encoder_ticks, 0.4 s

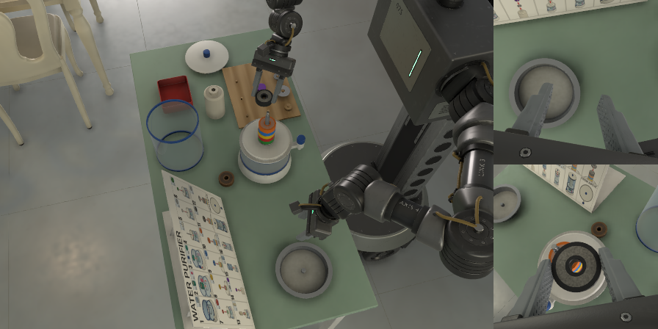R joints 107 27 -107 127 -45 -21 132, 499 -33 1021, 39 51 -76, 79 -61 0, 51. L joints 109 60 -117 122 -60 -11 127, 497 348 941, 32 -13 -94, -38 -92 0, 50. Torso joints 726. Camera 750 748 2077, -12 -47 -87, -97 25 0
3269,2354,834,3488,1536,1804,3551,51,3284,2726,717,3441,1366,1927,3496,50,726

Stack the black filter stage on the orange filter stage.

3282,2276,838,3456,1529,1799,3605,39,3286,2725,718,3442,1364,1929,3499,50,725
